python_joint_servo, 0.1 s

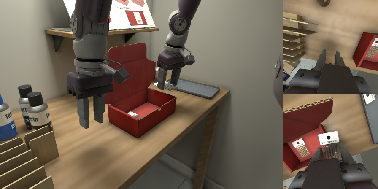R joints -17 39 29 90 -23 16 51, 472 -89 108, 15 -6 -99, -21 -98 3, 57. L joints 5 44 25 87 -15 24 8, 473 247 103, 0 10 -99, 0 -99 -10, 31. Torso joints 755. Base. Camera 129 446 347, 60 -68 -41, -75 -67 2
right.servo_j([-0.292, 0.686, 0.504, 1.574, -0.397, 0.271, 0.882])
right.gripper.move(0.057)
left.servo_j([0.084, 0.761, 0.433, 1.525, -0.256, 0.424, 0.145])
left.gripper.move(0.031)
torso.move(0.755)
base.move(0.000, 0.000, 0.000)

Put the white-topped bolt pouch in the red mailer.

right.servo_j([-0.375, 0.736, 0.502, 1.473, -0.290, 0.298, 0.695])
right.gripper.move(0.055)
left.servo_j([0.085, 0.794, 0.380, 1.559, -0.262, 0.410, 0.152])
torso.move(0.758)
